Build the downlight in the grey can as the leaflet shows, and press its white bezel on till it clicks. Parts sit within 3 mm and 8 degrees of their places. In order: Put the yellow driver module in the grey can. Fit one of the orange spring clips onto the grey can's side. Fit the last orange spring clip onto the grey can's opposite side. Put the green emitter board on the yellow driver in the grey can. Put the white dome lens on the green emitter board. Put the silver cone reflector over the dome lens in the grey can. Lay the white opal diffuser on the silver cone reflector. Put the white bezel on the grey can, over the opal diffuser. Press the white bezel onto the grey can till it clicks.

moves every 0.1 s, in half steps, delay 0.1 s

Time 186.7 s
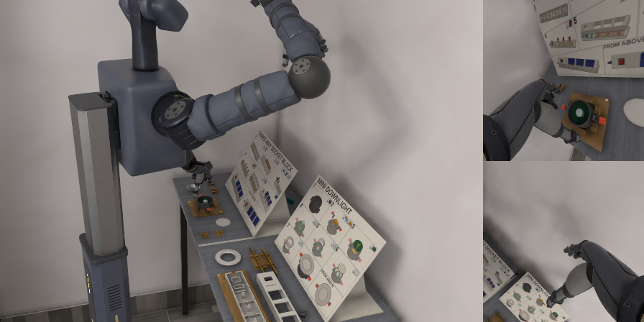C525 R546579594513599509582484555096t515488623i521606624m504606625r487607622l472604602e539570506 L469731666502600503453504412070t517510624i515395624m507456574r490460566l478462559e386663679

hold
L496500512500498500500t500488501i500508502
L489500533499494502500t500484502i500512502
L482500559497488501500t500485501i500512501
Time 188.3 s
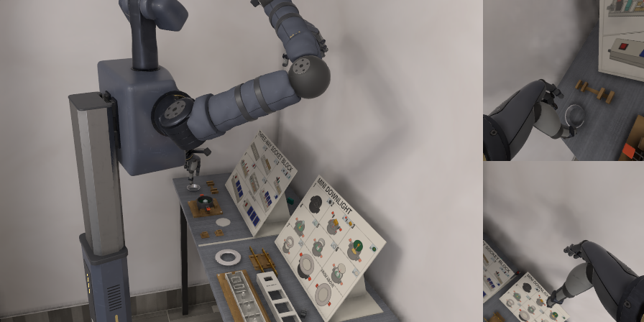C525 R546579594513599509582484555096t515488623i521606624m504606625r487607622l472604602e539570506 L457738704500600499477500403046t515495625i515412626m506456574r490460566l479461559e381650687

hold
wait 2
L496510498
L495520497
L495532497500498500500
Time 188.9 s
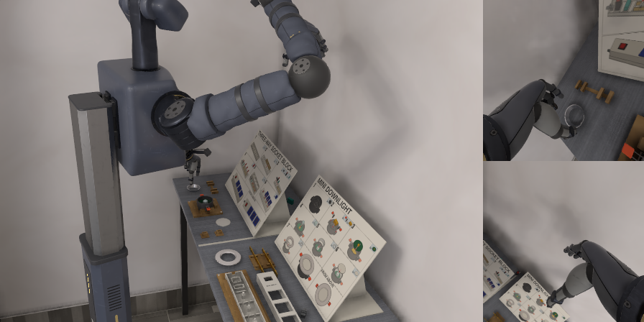C525 R546579594513599509582484555096t515488623i521606624m504606625r487607622l472604602e539570506 L457739704500600500477500403046t515495625i515412626m506456574r490460566l479461559e381650687

L496538498
L498536499
L500528500
L500516500
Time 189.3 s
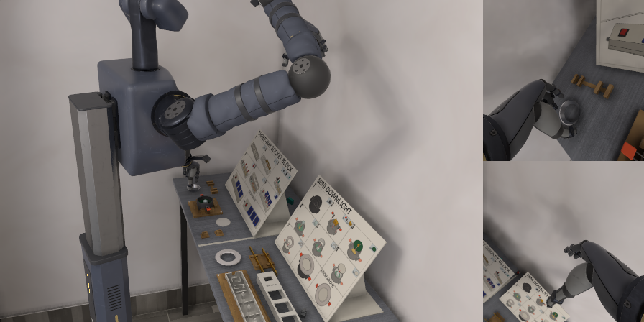C525 R546579594513599509582484555096t515488623i521606624m504606625r487607622l472604602e539570506 L456747704500600500477500403046t515495625i515412626m506456574r490460566l479461559e382655684

L500508500
hold
hold
L500500500
